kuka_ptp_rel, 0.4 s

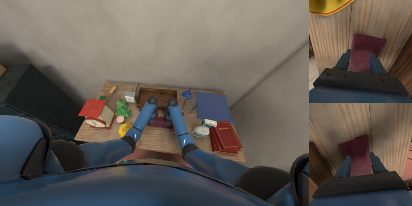R joints -19 15 83 3 -106 -70, 468 -67 64, -15 0 -99, -99 0 15, 56. L joints -19 15 83 3 -106 -70, 468 69 64, -16 0 -99, 99 0 -16, 56. Torso joints 816. Base. Camera 100 8 870, 55 7 -83, 12 -99 0

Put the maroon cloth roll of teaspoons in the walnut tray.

R: PTP_REL {A1 -1.80, A2 -3.23, A3 1.47, A4 -0.62, A5 3.79, A6 1.36}
R: GRIP(56.7)
L: PTP_REL {A1 -1.95, A2 -3.52, A3 1.93, A4 -0.73, A5 4.27, A6 1.65}
